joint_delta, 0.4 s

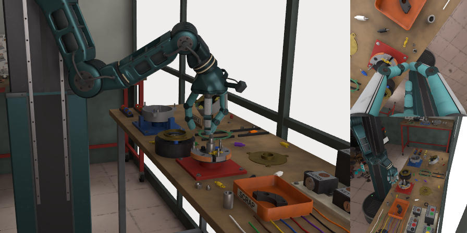R joints -62 14 108 19 -86 154, 244 387 160, 0 0 -100, 6 -100 0, 29, tips 0 -8 152, 8 5 153, -44 25 153. Torso joints 811. Base. Camera 1251 -39 480, -92 31 -26, 31 95 2

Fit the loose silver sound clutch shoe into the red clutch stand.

R499499501499500501499t500500500i499500500m501500500 B389500499
